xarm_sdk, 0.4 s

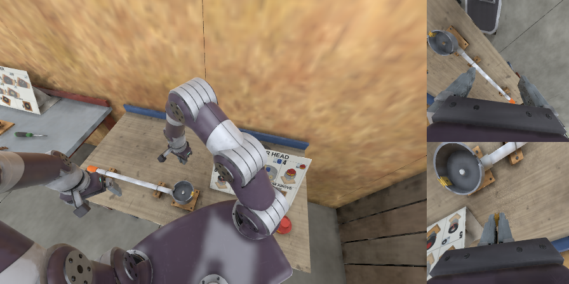R 429 -57 182, 0 -1 -100, 83 55 0, 10. L 319 243 322, 0 0 -100, 0 100 0, 94. Base. Camera 9 -29 886, 53 -24 -81, -41 -91 0
right.set_servo_cartesian([428.9, -57.3, 181.7, -179.9, 0.7, 123.4])
right.set_gripper_position(87)
left.set_servo_cartesian([318.8, 243.2, 322.4, -180.0, 0.0, 180.0])
left.set_gripper_position(850)
base.move(0.0, 0.0, 0.0)

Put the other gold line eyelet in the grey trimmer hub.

right.set_servo_cartesian([364.6, 14.1, 184.0, -179.7, -5.4, 136.1])
right.set_gripper_position(0)
left.set_servo_cartesian([318.8, 243.1, 322.4, -180.0, 0.0, 180.0])
base.move(0.1, 0.2, 0.0)
